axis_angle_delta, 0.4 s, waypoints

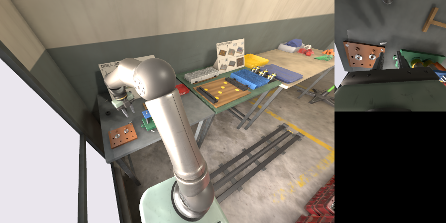R 536 158 94, -6 -11 -99, 38 -92 8, 35. Base. Head -22 46. Camera 7 120 599, 64 -26 -72, -37 -93 0

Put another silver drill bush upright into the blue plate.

position: 0.2 2.0 -5.4; rotation: 0.69 -0.38 -0.61 9.1
base: 0.0 0.0 0.0
head: 0.1 0.0
